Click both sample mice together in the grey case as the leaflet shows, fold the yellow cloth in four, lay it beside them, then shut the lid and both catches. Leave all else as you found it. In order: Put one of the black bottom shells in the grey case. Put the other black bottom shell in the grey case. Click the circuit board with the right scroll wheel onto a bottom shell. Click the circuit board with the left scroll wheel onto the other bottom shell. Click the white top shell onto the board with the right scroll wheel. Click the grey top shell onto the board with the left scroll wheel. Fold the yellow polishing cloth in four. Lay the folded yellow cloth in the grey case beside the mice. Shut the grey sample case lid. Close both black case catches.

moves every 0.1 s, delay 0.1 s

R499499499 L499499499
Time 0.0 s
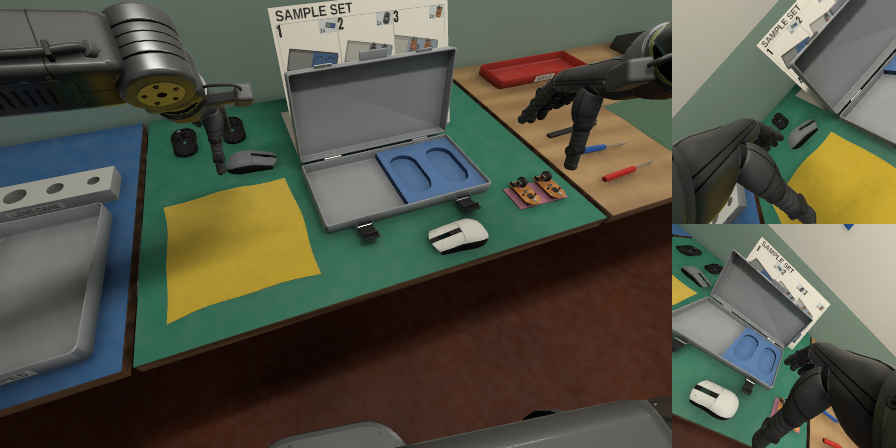C552 R571564339500600500481500598081t513490603i518589604m503590605r489590602l476588586e620512255 L456578350500600500519500402081t513510603i518411604m503410605r489410602l476412586e402524278 E490551

E508500
E525501
E540502
E539503
hold
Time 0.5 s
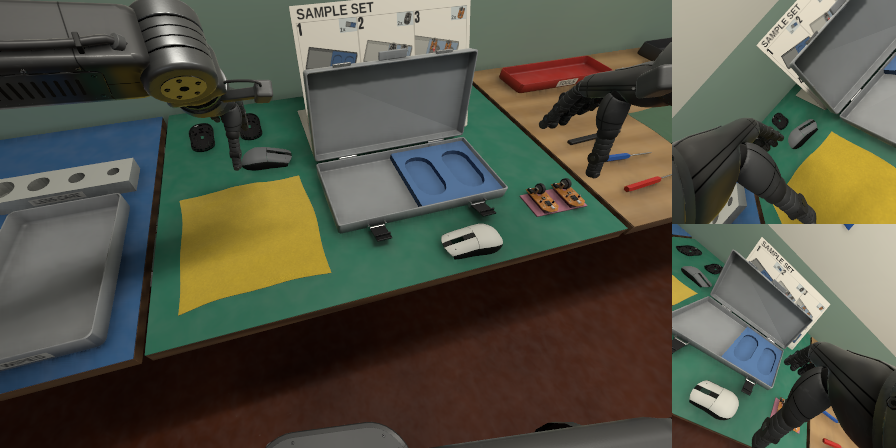C552 R579564334500600500488500599081t513490603i518589604m503590605r489590602l476588586e621512246 L465578353500600500512500401081t513510603i518411604m503410605r489410602l476412586e406523286 E495552

hold
hold
hold
hold
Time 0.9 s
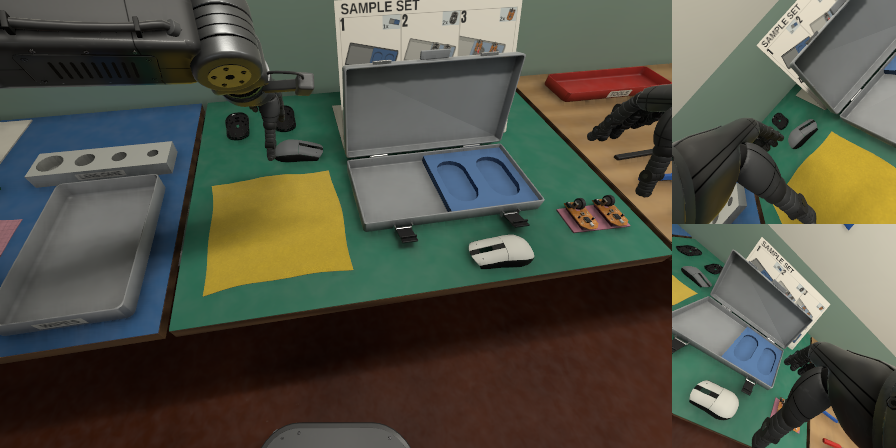C552 R587563327500600500497500600081t513490603i518589604m503590605r489590602l476588586e622512236 L476578356500600500503500400081t513510603i518411604m503410605r489410602l476412586e411523295 E500552

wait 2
L493500494500502500500
L485500490500504500500
L475500484500507500500
R499499498 L469499480500509500500
L468499479500510500500
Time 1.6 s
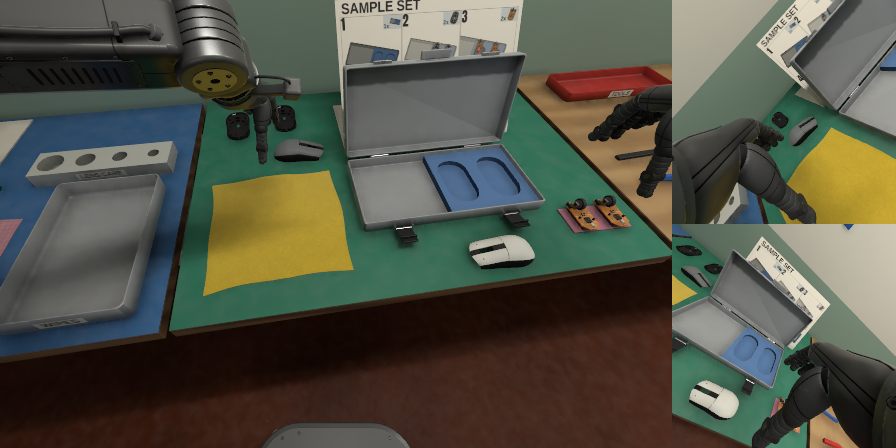C552 R587563327500600500497500600081t513490603i518589604m503590605r489590602l476588586e622512236 L472578354500600500499500400081t513510603i518411604m503410605r489410602l476412586e406524292 E500552

L471500480500509500500
L481500487
L490500493
hold
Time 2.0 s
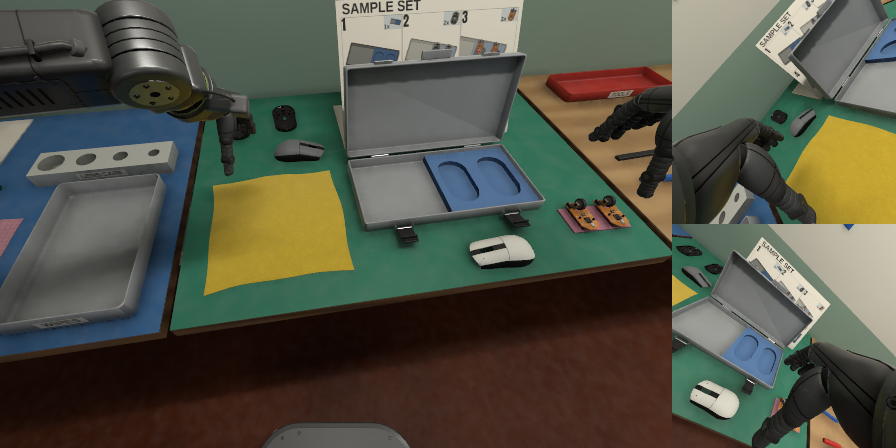C552 R587563327500600500497500600081t513490603i518589604m503590605r489590602l476588586e622512236 L463578347500600501488501401081t513510603i518411604m503410605r489410602l476412586e396528283 E500552

hold
hold
hold
hold
hold
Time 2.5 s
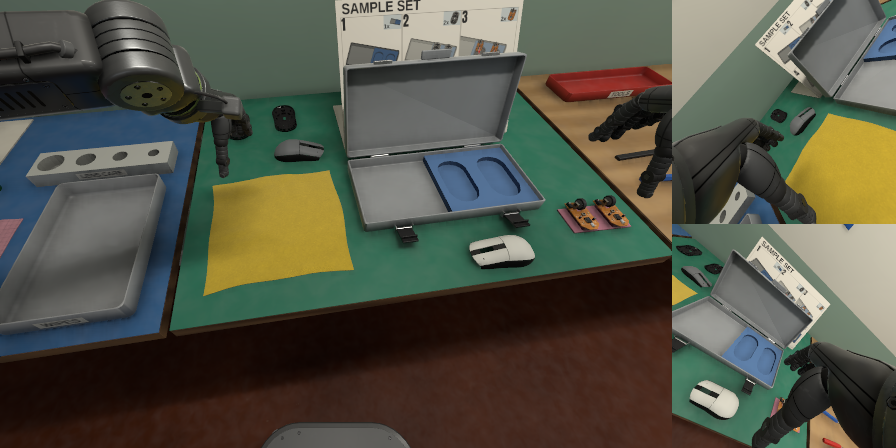C552 R587563327500600500497500600081t513490603i518589604m503590605r489590602l476588586e622512236 L462578347500600500488500401081t513510603i518411604m503410605r489410602l476412586e395528282 E500552

L499499498
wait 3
L500499499
R500496499 L500496499e500494499
R500491499e500492501 L500491499e501489499
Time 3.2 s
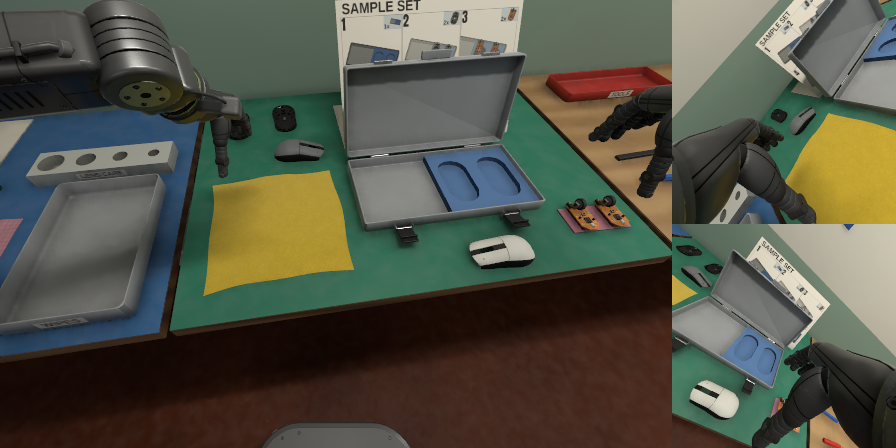C552 R587563327500600500497500600081t513490603i518589604m503590605r489590602l476588586e622512236 L462578347500600500488500401081t513510603i518411604m503410605r489410602l476412586e395528282 E500552

R500485499e500485501 L499485499e500483500
R499478499e500478501 L499478499e500479500
R499472499e500475501 L499472499e500475500
R499468499e499473500 L500469499e500473500
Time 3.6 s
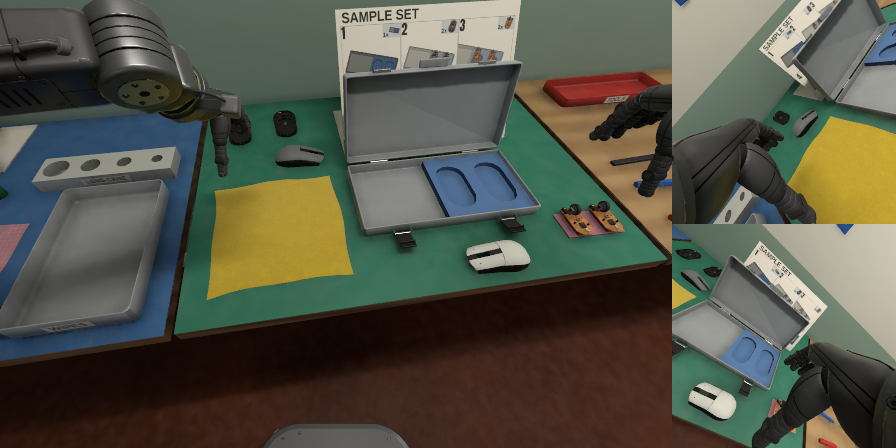C552 R587563327500600500497500600081t513490603i518589604m503590605r489590602l476588586e622513236 L462578347500600500488500401081t513510603i518411604m503410605r489410602l476412586e395528282 E500552

R500470498e500474500 L500470499e500474500
R500471498e500474500 L500471499e500473500
R499473499e500474501 L499472499e500474500
R499474499e500474501 L499474499e500474500
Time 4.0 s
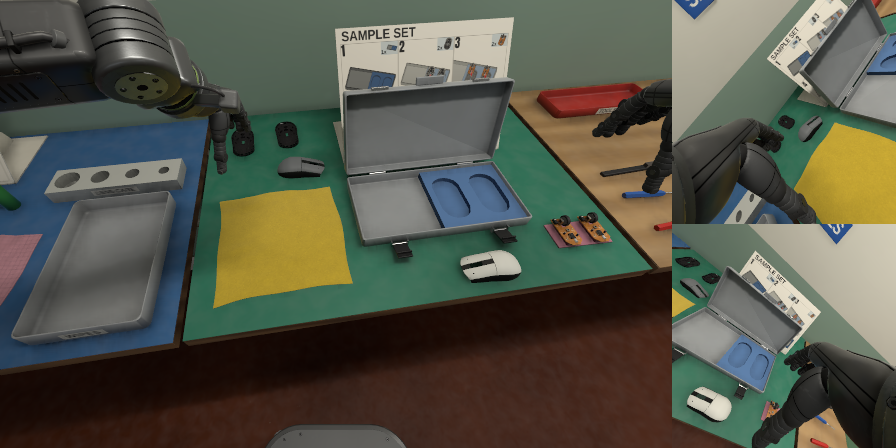C552 R588562327500600500497500600081t513490603i518589604m503590605r489590602l476588586e622513236 L462576347500600500488500401081t513510603i518411604m503410605r489410602l476412586e395528282 E500552

R499474499e500474501 L499474499e500475500
R500475499e500475501 L500476499e500475501
R500474499e500475501 L500474499e500475500
R500475499e500475501 L500475499e500476500
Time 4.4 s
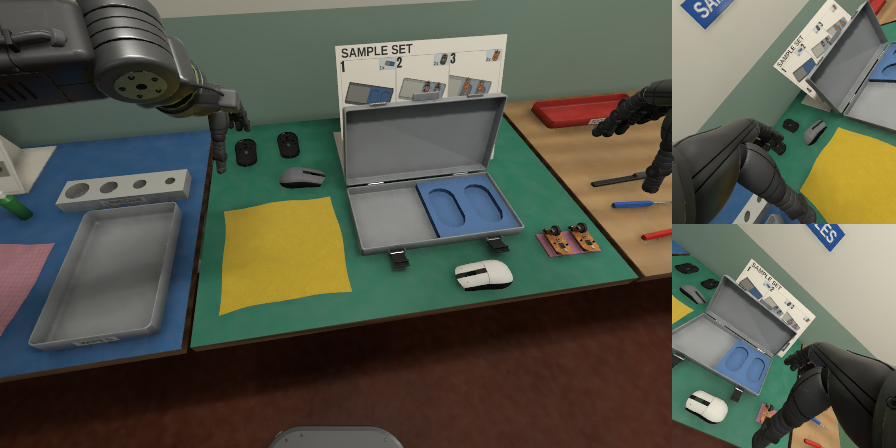C552 R587562327500600500497500600081t513490603i518589604m503590605r489590602l476588586e622513236 L462576347500600500488500401081t513510603i518411604m503410605r489410602l476412586e395528282 E500552

R499476499e500475501 L499476499e500476500
R499476498e500475501 L499476499e500476500
R499475498e500475501 L499476499e500476500
R500475498e500475501 L500475499e500476501
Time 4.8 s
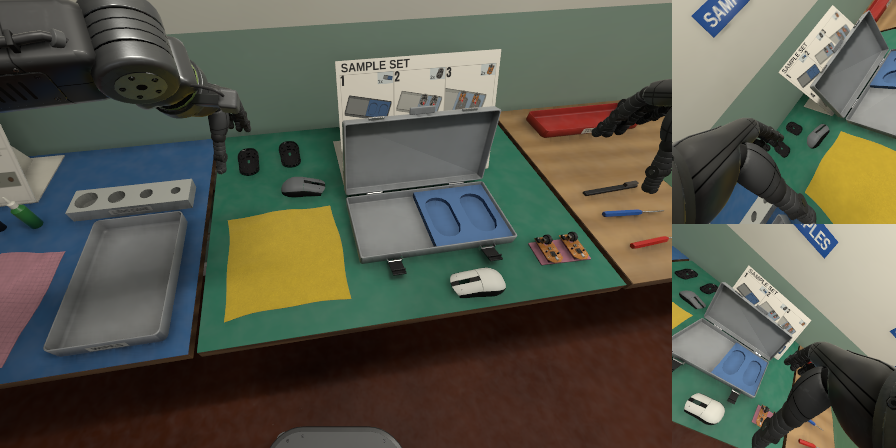C552 R587562327500600500497500600081t513490603i518589604m503590605r489590602l476588586e622513236 L462576347500600500488500401081t513510603i518411604m503410605r489410602l476412586e395528282 E500552

R500474499e500475501 L500474499e500475500
R500474499e500476501 L500474499e500475500
R499475499e500476501 L500475499e500476500
R499476499e500476501 L499476499e500477500
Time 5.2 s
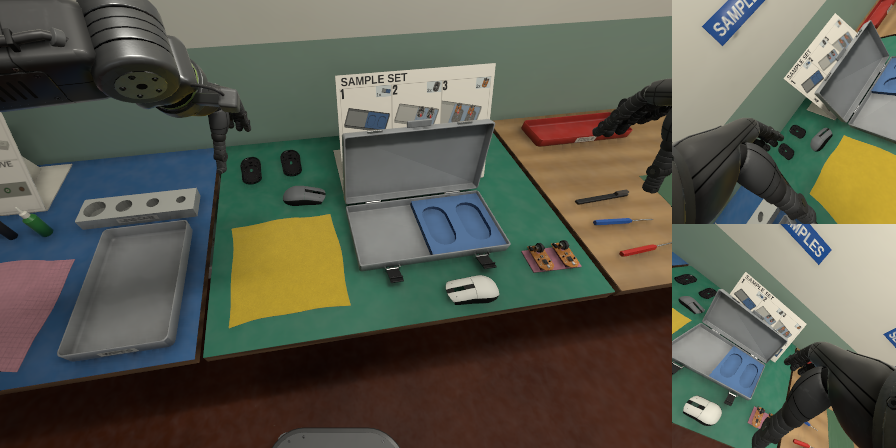C552 R588561327500600500497500600081t513490603i518589604m503590605r489590602l476588586e622513236 L462576347500600500488500401081t513510603i518411604m503410605r489410602l476412586e395527282 E500552

R499479499e501477502 L499479498e500478501
R500484499e501479502 L499484498e500480501
R500491498e501486502 Le500487501
hold
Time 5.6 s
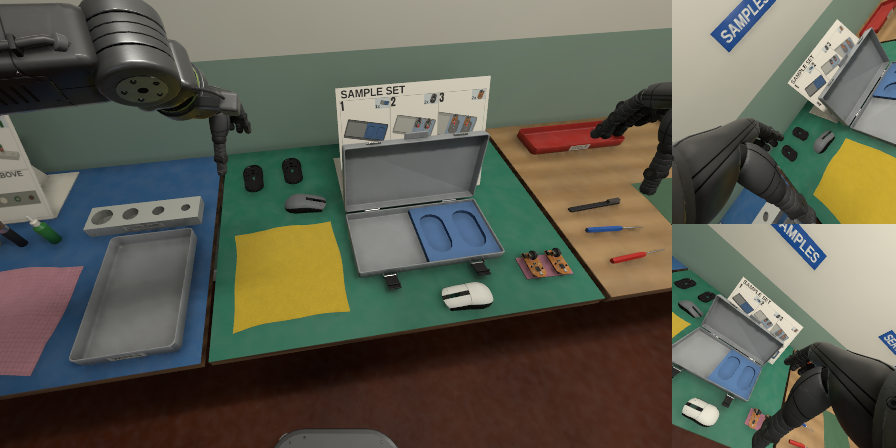C552 R587563327500600500497500600081t513490603i518589604m503590605r489590602l476588586e622513236 L462577347500600500488500401081t513510603i518411604m503410605r489410602l476412586e395528282 E500552

hold
hold
R499498499
B503502501
B510506503
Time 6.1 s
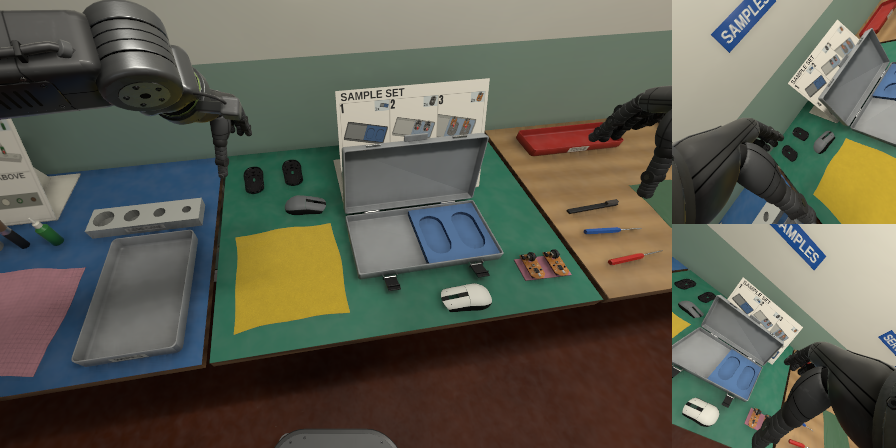C552 R587563327500600500497500600081t513490603i518589604m503590605r489590602l476588586e622512236 L462578346500600500488500401081t513510603i518411604m503410605r489410602l476412586e395527282 E500552

B519511505
L497501503 B528515508
B536520510
B542524512
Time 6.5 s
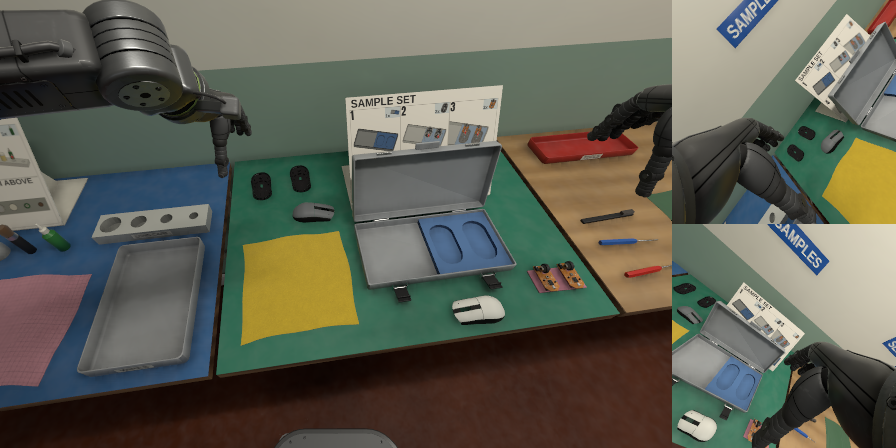C552 R587563327500600500497500600081t513490603i518589604m503590605r489590602l476588586e622512235 L461578347500600500488500401081t513510603i518411604m503410605r489410602l476412586e395527282 E500552

B548527514
B552529515
B555532516
B557533516
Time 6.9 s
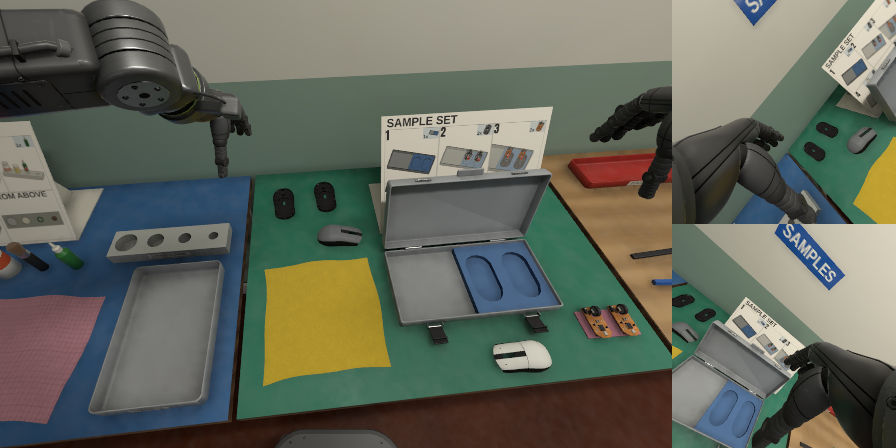C552 R588563326500600500497500600081t513490603i518589604m503590605r489590602l476588586e624512231 L462578346500600500488500401081t513510603i518411604m503410605r489410602l476412586e398527279 E500552

B558533516
B557532516
B555531516
B551529515
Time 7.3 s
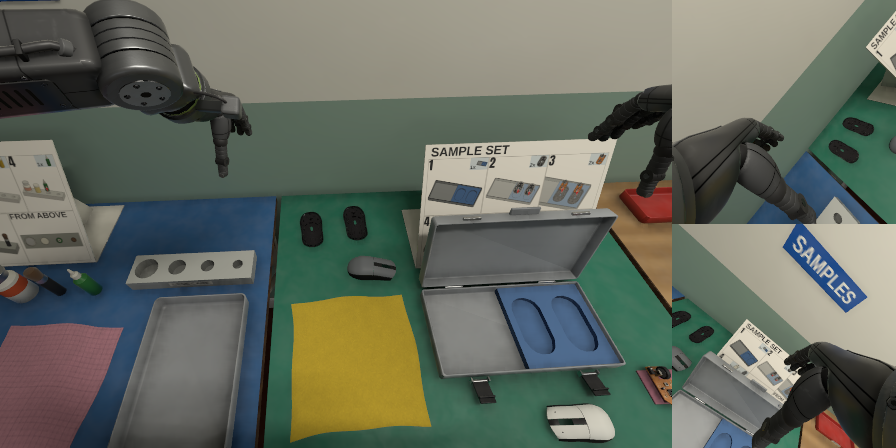C552 R587563327500600500497500600081t513490603i518589604m503590605r489590602l476588586e624512232 L462578347500600500488500401081t513510603i518411604m503410605r489410602l476412586e397527279 E500552

B546527513
B540523512
B533519510
B526514507
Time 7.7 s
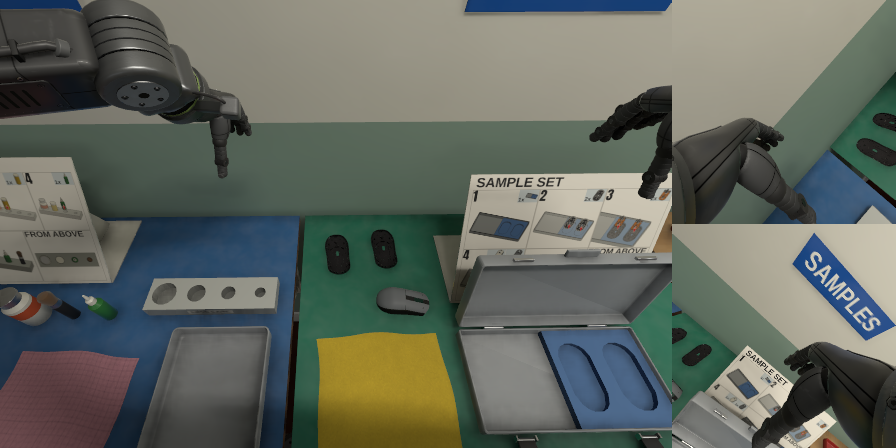C552 R587563326500600500497500600081t513490603i518589604m503590605r489590602l476588586e623512232 L462578346500600500488500401081t513510603i518411604m503410605r489410602l476412586e397527280 E500552

B518510505
B509505503
hold
hold
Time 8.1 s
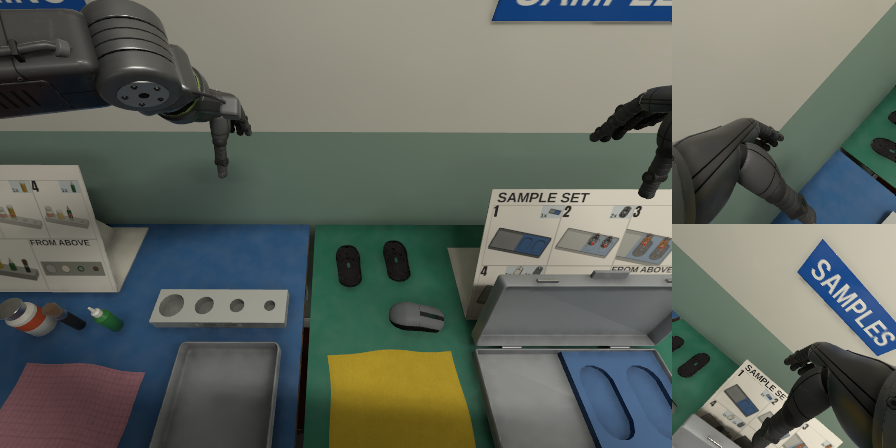C553 R588563326500600499497501600081t513490603i518589604m503590605r489590602l476588586e623512234 L462578346500600500488500401081t513510603i518411604m503410605r489410602l476412586e396527280 E500552

hold
hold
hold
hold
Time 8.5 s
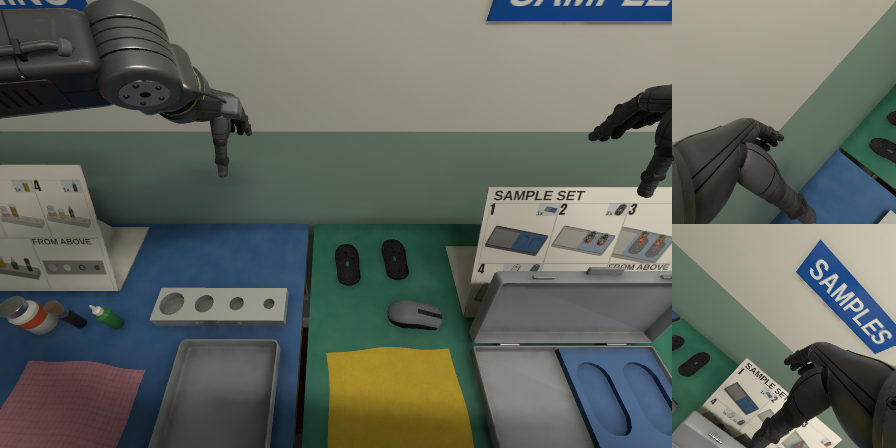C552 R587563327500600500497500600081t513490603i518589604m503590605r489590602l476588586e622512236 L462578347500600500488500401081t513510603i518411604m503410605r489410602l476412586e395527282 E500552

hold
hold
hold
hold
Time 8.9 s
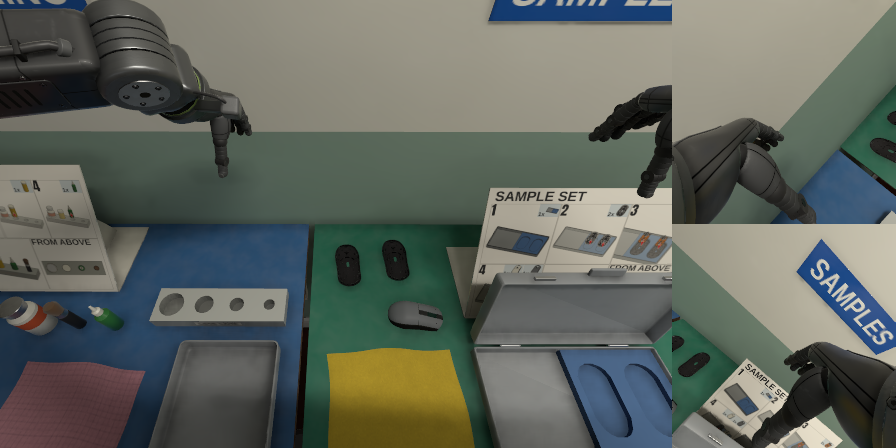C552 R587563326500600500497500600081t513490603i518589604m503590605r489590602l476588586e622512236 L462578346500600500488500401081t513510603i518411604m503410605r489410602l476412586e395527282 E500552

hold
hold
Rm500498500
Ri498500500m500483498r500489501l500497502
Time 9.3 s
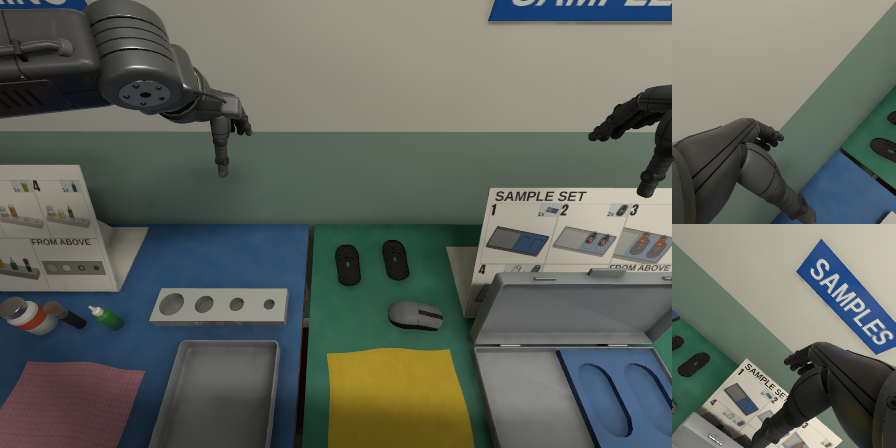C552 R587563327500600500497500600081t513490603i518589604m503590605r489590602l476588586e622512236 L462578347500600500488500401081t513510603i518411604m503410605r489410602l476412586e395527282 E500552

Ri496500500m500460486r500467495l501480506
Ri495500500m501452466r501448474l505453495
Rm502465461r502455458l506448471
Rm502485470r502476459l504465461
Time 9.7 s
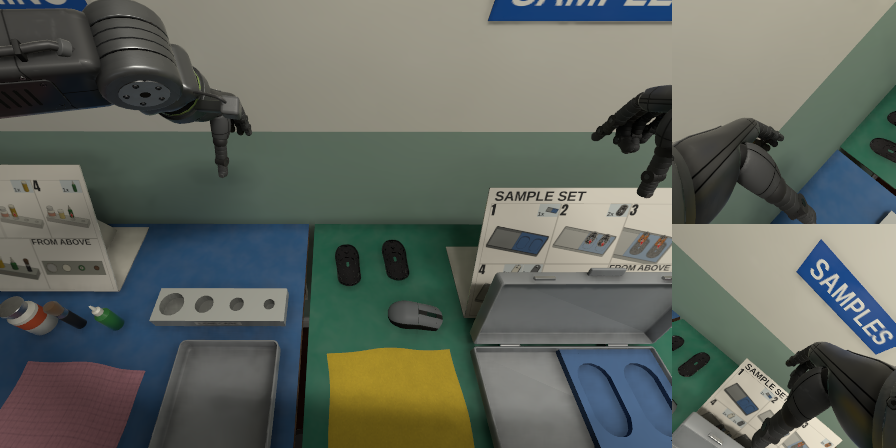C552 R587563327500600500497500600064t513490603i514589604m504544584r490547590l479554589e622512236 L462578347500600500488500401081t513510603i518411604m503410605r489410602l476412586e395527282 E500552

Rr500495476l501490468
Rr500500492l500500486
Rr500500497
Re504506502
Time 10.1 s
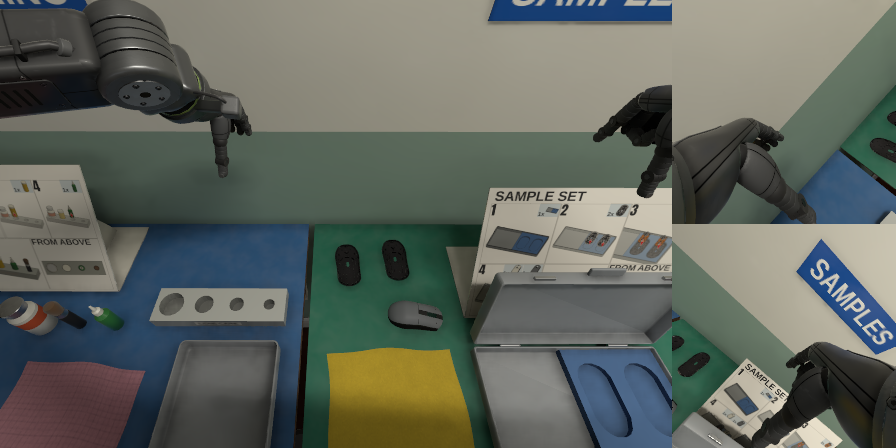C552 R587563327500600500497500600060t513489603i513587604m505537563r491534557l482532551e622512236 L462578347500600500488500401081t513510603i518411604m503410605r489410602l476412586e395527282 E500552

Rl501500499e509515504
Rt500501500i500499500e513522505
R504494495500497500500t500505501i500495501
R510486489500493500500i500495500
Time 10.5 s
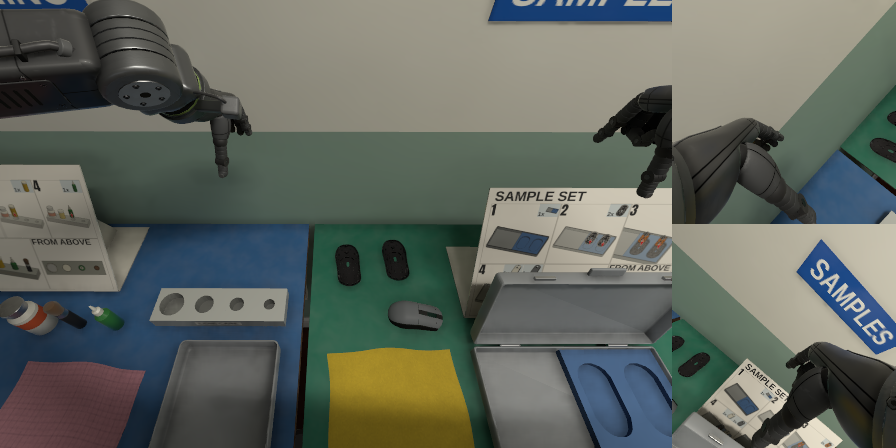C552 R587563326500600500497500600058t513490603i513585605m505537563r491533556l482532550e624516237 L462578347500600500488500401081t513510603i518411604m503410605r489410602l476412586e395527282 E500552

R518475480500488500500t500507500i500497499
R523466473500483500500t500505499
R519468471500480500500e503516476
R509478473500478499500t500507500i500498501e502513484
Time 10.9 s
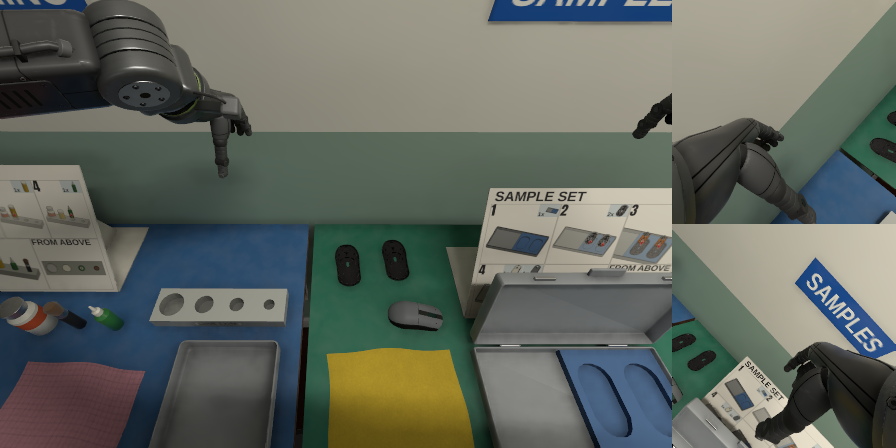C552 R594555320499600500482500598048t513498604i513580605m505537563r491533556l482532550e627524231 L462578346500600500488500401081t513510603i518411604m503410605r489410602l476412586e395527282 E500552

R490501485499477499500t500500499i500502500e505514499
R473523500499476499500t499500499i500500498
R460540511499476500500
R456546516500476500500t500499500i500500498
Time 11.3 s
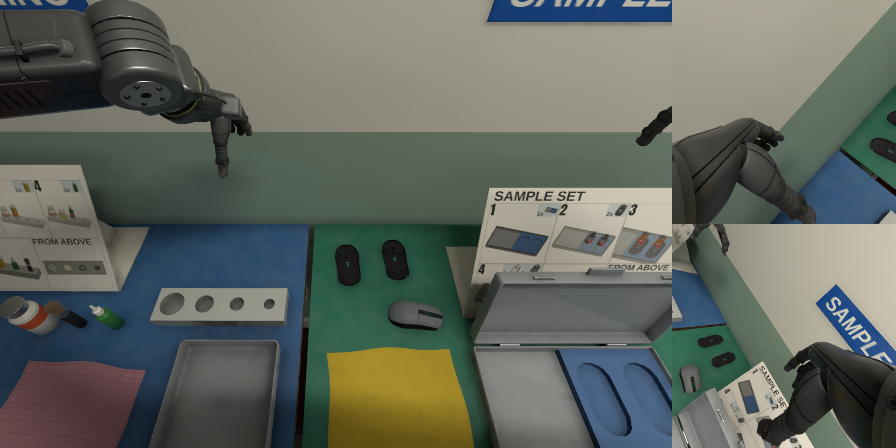C552 R590556317501600500456500590046t513500603i513580604m505537563r491533556l482532550e629529229 L462578347500600500488500401081t513510603i518411604m503410605r489410602l476412586e395527283 E500552

R455547515500476501500e512559553
R455547514500477501500e506582562
R455547515500477501500e498583561
R454547516501477500500e489566555
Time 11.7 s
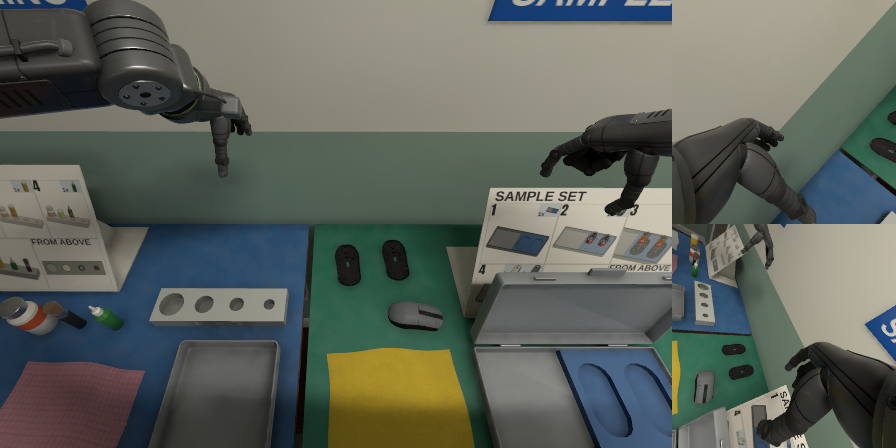C552 R575573322500600499432500574047t513499603i513580603m505537563r491533556l482532550e633547246 L462578347500600500488500401081t513510603i518411604m503410605r489410602l476412586e395527282 E500552

R453546516501477500500e484544549
R452546515501477500500e482533544
R454547515500477500500e480527542
R455547516501477500500
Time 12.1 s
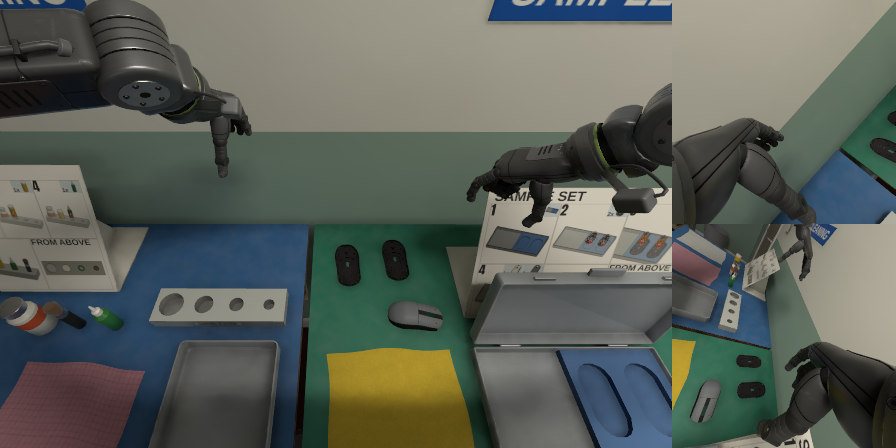C552 R559589327500600499415500552047t513499603i513580603m505537563r491533556l482532550e628566263 L462578346500600500488500401081t513510603i518411604m503410605r489410602l476412586e395527282 E500552

R455547516501477500500e473528540
R455547516501477500500e470526539
R456547516501477500500
R456548516501477500500e463525536
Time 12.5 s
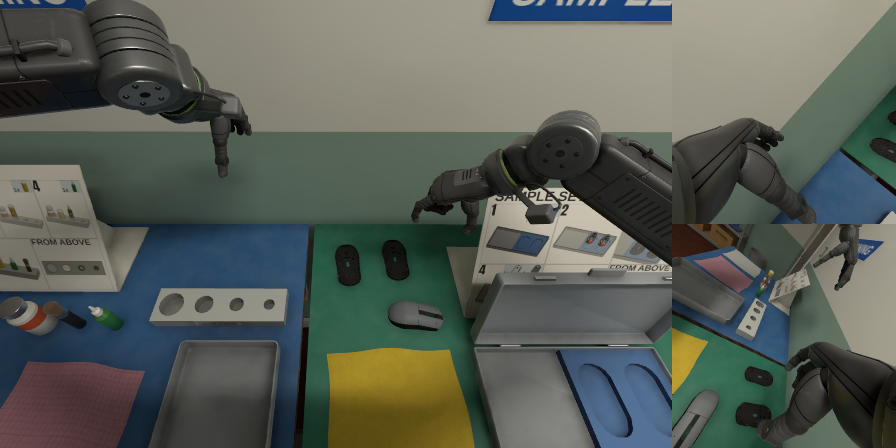C552 R543606333500600499403500526047t513499603i513580603m505537563r491533556l482532550e619576277 L462578346500600500488500401081t513510603i518411604m503410605r489410602l476412586e395527282 E500552

R456548515501477501500e461520536
R456548516500477500500e458518535
R456547516501482500500
R456547516501488500500
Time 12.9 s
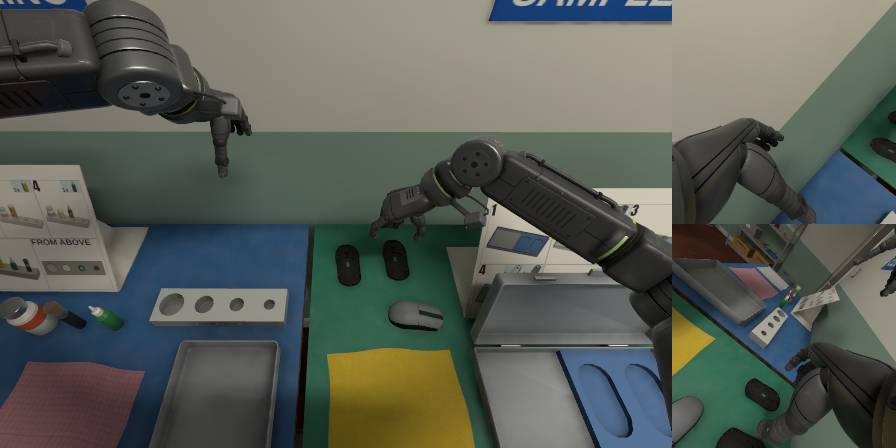C552 R527623338500600499400500498047t513499603i513580603m505537563r491533556l482532550e605584289 L462578346500600500488500401081t513510603i518411604m503410605r489410602l476412586e395527282 E500552

R459549517501494500500
R462550519
R470549522
R480546523
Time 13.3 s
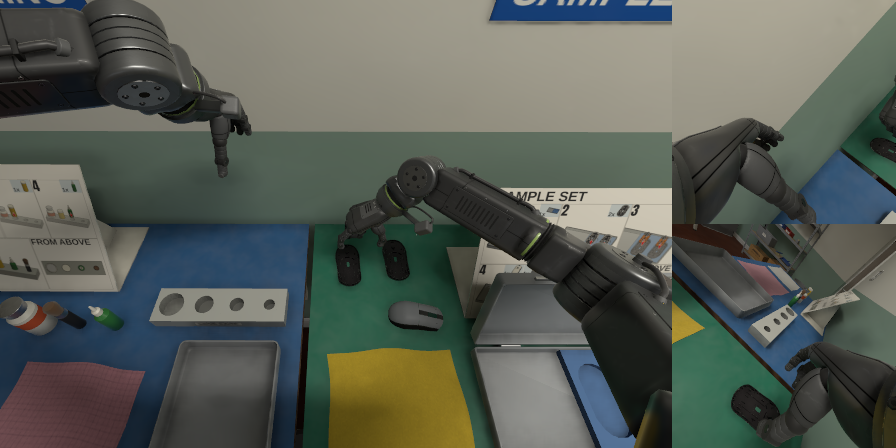C552 R513640344500600499401500489047t513499603i513580603m505537563r491533556l482532550e589591296 L462578346500600500488500401081t513510603i518411604m503410605r489410602l476412586e395527281 E500552

R490539521
R497530517
R501519511
hold
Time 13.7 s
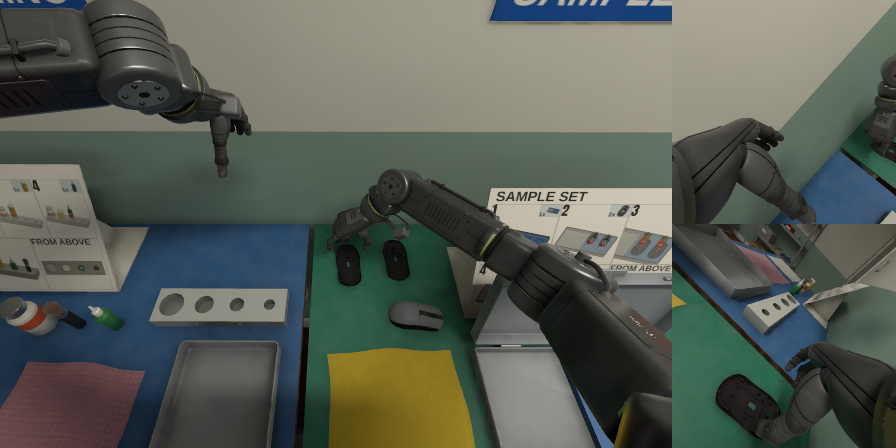C552 R508652351500600499401500489047t513499603i513580603m505537563r491533556l482532550e576596299 L462578346500600500488500401081t513510603i518411604m503410605r489410602l476412586e395527281 E500552

hold
hold
hold
hold
hold
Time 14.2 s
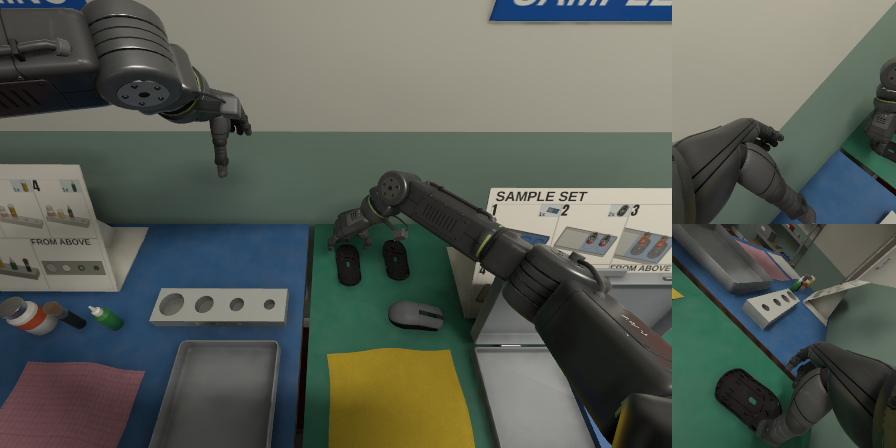C552 R508654352500600500400500490047t513499603i513580603m505537563r491533556l482532550e575596299 L462578346500600500488500401081t513510603i518411604m503410605r489410602l476412586e395527281 E500552

hold
hold
R501498498
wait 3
R500508499
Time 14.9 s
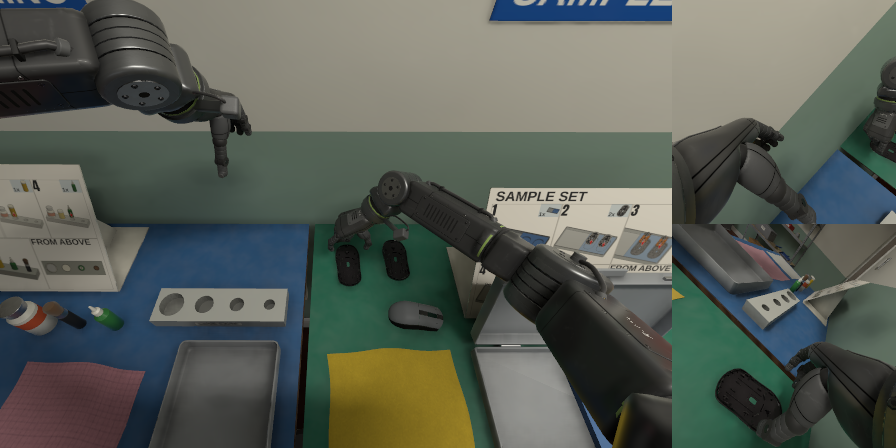C552 R508654352500600500400500490047t513499603i513580603m505537563r491533556l482532550e575596299 L462578346500600500488500401081t513510603i518411604m503410605r489410602l476412586e395527281 E500552

R500517498
R500527498
R500532498500499500500
R500532498
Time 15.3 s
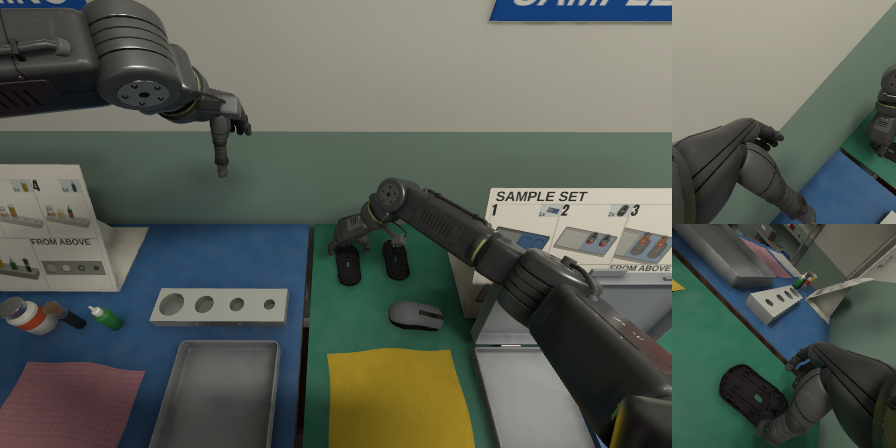C552 R508660352500600500400500490047t513499603i513580603m505537563r491533556l482532550e573598298 L462578346500600500488500401081t513510603i518411604m503410605r489410602l476412586e395527281 E500552

R500528498
R500520498
R501513498
R501506498
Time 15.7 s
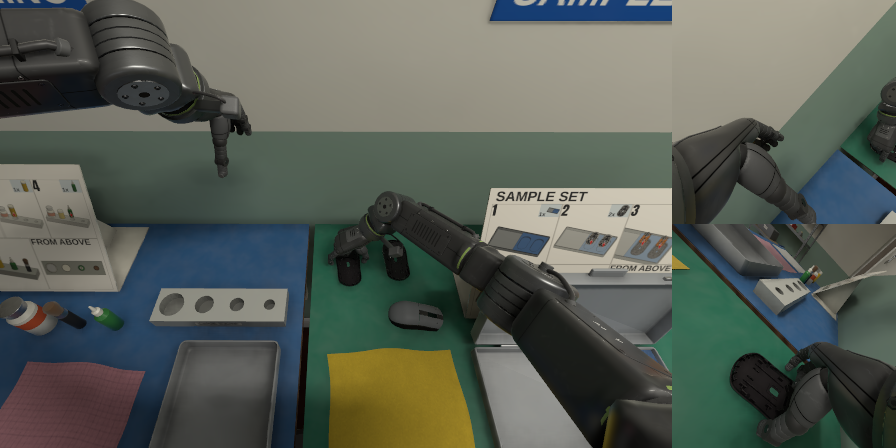C552 R508670352500600499401500489047t513499603i513580603m505537563r491533556l482532550e567601297 L462578346500600500488500401081t513510603i518411604m503410605r489410602l476412586e395527281 E500552

Rt499500500
hold
R501503499
hold
R501504499t500502498i500497497
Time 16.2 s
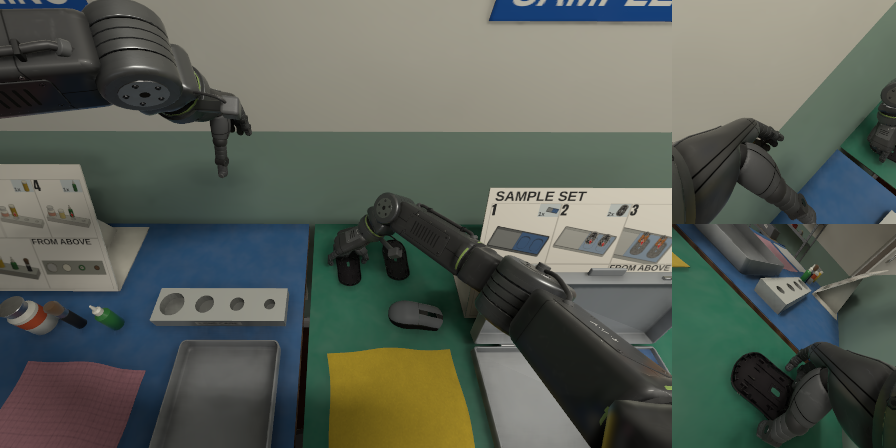C552 R508670352500600500401500489047t513498603i512580603m505537563r491533556l482532550e566601298 L462578346500600500488500401081t513510603i518411604m503410605r489410602l476412586e395527282 E500552

R501505499t500505494i500495494
R501506499i500494494
R501506499500500501500t500507494i500495494
Rt500508494i500495494
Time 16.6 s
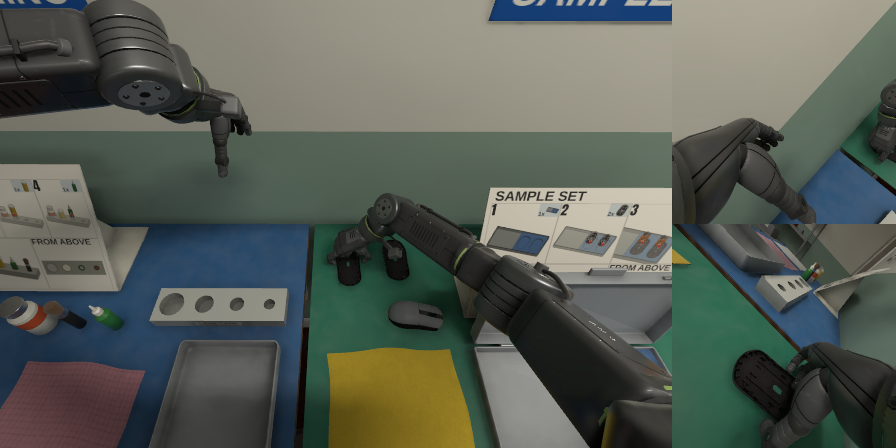C552 R508671352501600500401501489043t513500598i512574597m505537563r491533556l482532550e565601298 L462578346500600500488500401081t513510603i518411604m503410605r489410602l476412586e395527282 E500552

R499503498t500508494i500495495
Rt500504499i500499500
Rt500504502i501496502m500500499r500500499l500501499
Rt500505503i501494502m500500497r500500498l500500498
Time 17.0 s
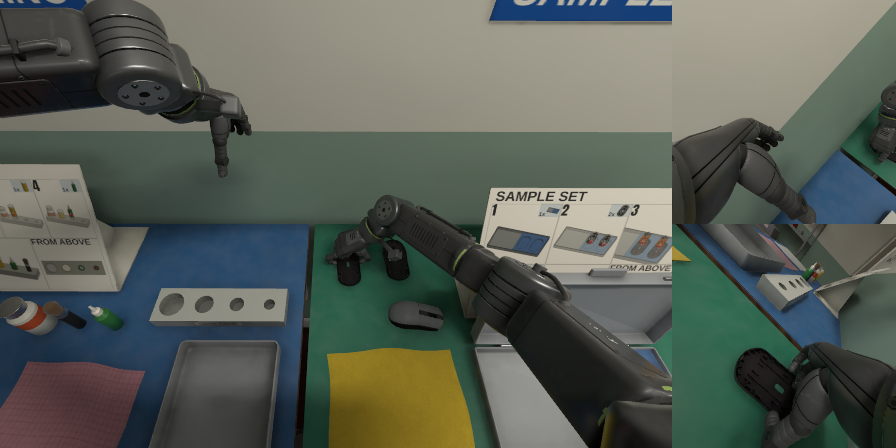C552 R508672352500600500401500489037t513505593i512573593m505537563r491533556l482532550e565601297 L462578346500600500488500401081t513510603i518411604m503410605r489410602l476412586e395527281 E500552

Rr500500497
Rm500500497l500500498
R501500499m500500497r500500498l501500498
R501498499r500501498
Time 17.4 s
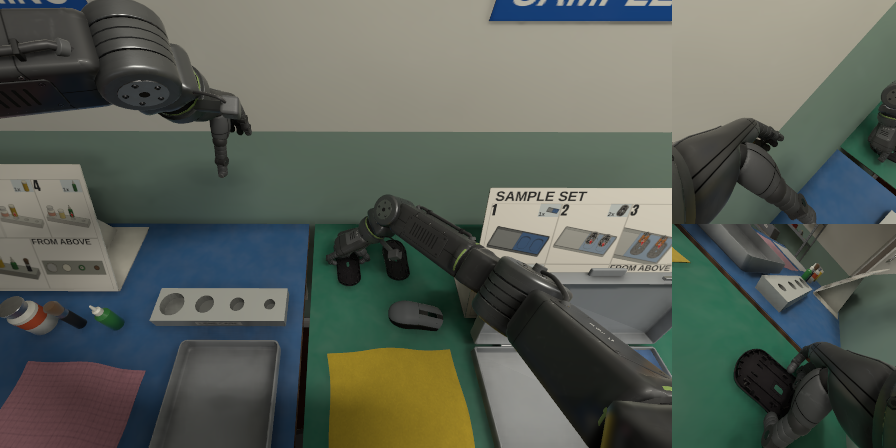C552 R508671352500600500401500489037t513505595i513572595m505537559r492533553l482533548e565601298 L462578346500600500488500401081t513510603i518411604m503410605r489410602l476412586e395527282 E500552

R501494499
R501489498m500500499l500501499
R500482498e511493503
R501475499t500505499m500500499r500501499l500501499
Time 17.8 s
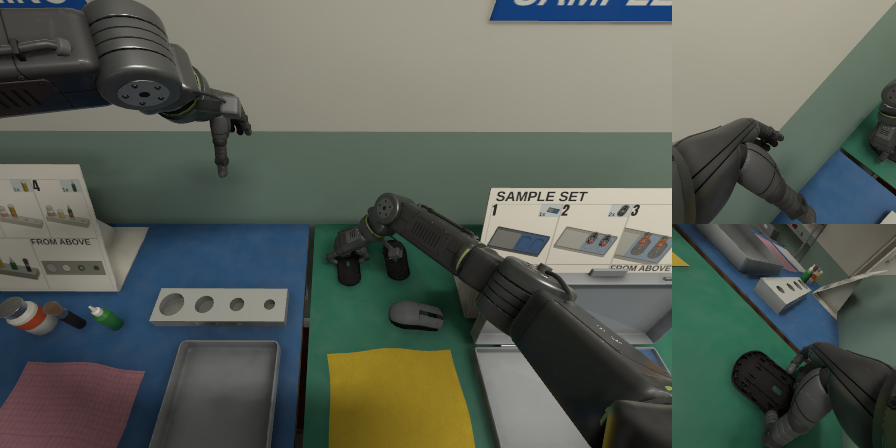C552 R508669352500600500401500489034t513507596i513570595m505537557r492534551l482533546e567601297 L462578346500600500488500401081t513510603i518411604m503410605r489410602l476412586e395527281 E500552

R501472499t500506499i501495499m500500498r500501498l500501499
R501474499t500507499i501494499l500501498
R500482499t500507499i501493499m500500498r500500498
Rm500501498r500501498l500500498
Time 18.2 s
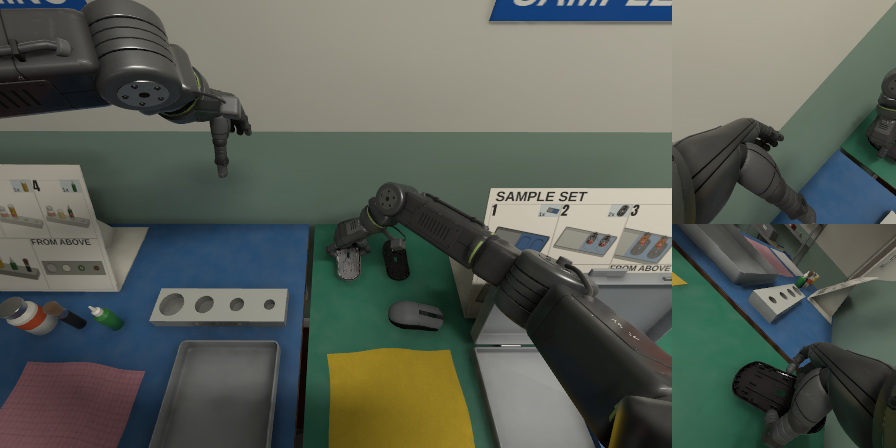C552 R508661352500600500401500489033t513507595i513570595m505537555r492535549l482534545e572598298 L462578346500600500488500401081t513510603i518411604m503410605r489410602l476412586e395527281 E500552

Rl500500498
hold
hold
R501488498
R501476498
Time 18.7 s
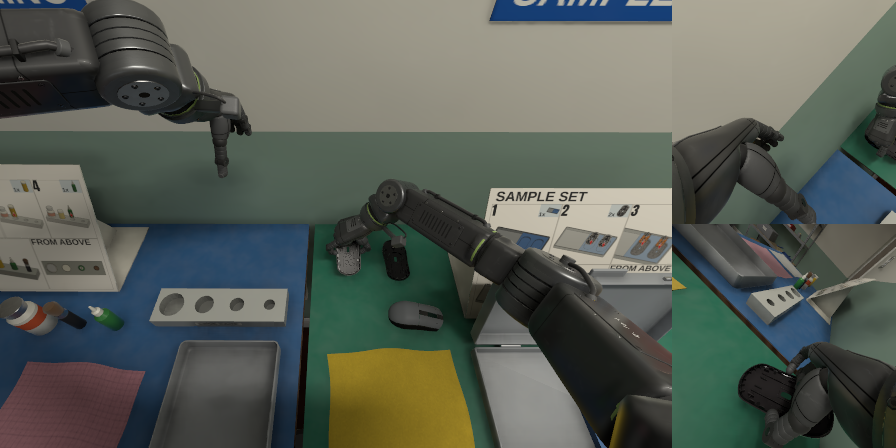C552 R508659352500600500401500489033t513508595i513569595m505538554r492536548l482535543e573598299 L462578346500600500488500401081t513510603i518411604m503410605r489410602l476412586e395527281 E500552

R501460499
R501450499
R500441499
R500437499e514475510
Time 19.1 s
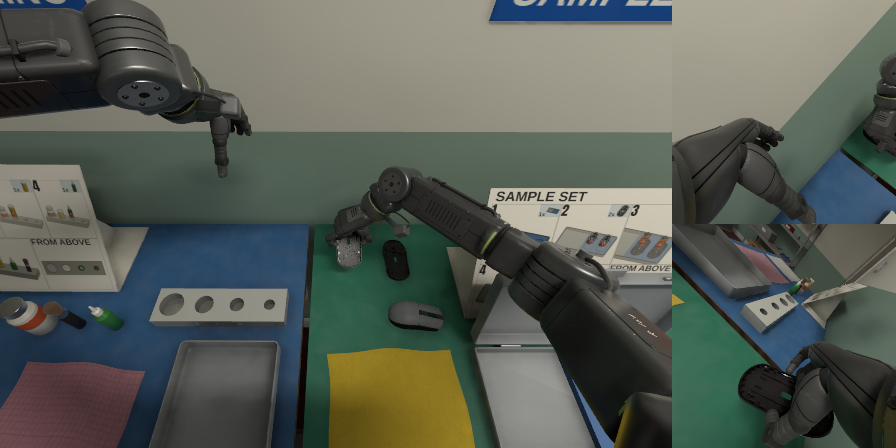C552 R508648352500600500401500490033t513508595i513569595m505538554r492536548l482534543e577594300 L462578346500600500488500401081t513510603i518411604m503410605r489410602l476412586e395527281 E500552

R501435499e514468513
R501434499e513462514
R501435499e512455515
R500436499e510451514
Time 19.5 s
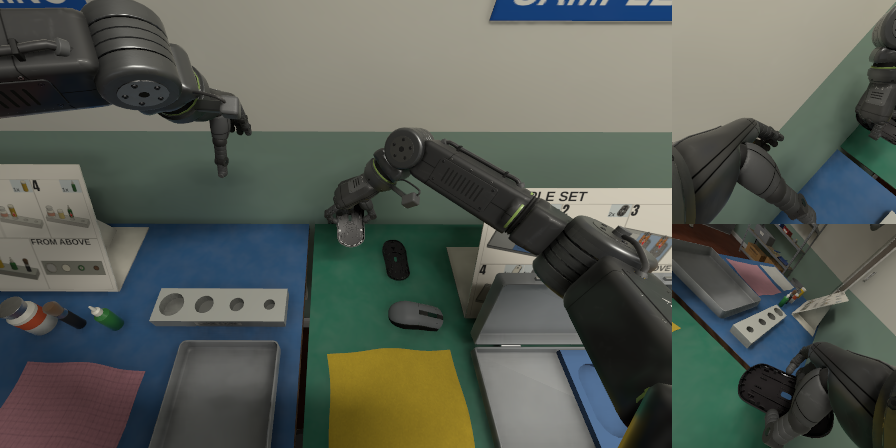C552 R508626352500600501401500490033t513508595i513569595m505538554r492536548l482534543e582584303 L462578346500600500488500401081t513510603i518411604m503410605r489410602l476412586e395527281 E500552

R500441499e508455511
R500449499e505458509
R500467498
hold
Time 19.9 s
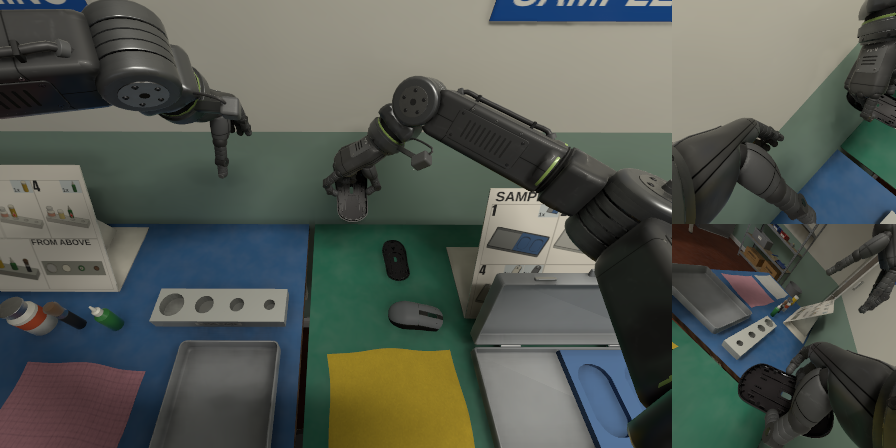C552 R508606352500600501401500489033t513508595i513569595m505538553r492536548l482535543e586569308 L462578346500600500488500401081t513510603i518411604m503410605r489410602l476412586e395527281 E500552

R501495499
hold
R501499499
hold
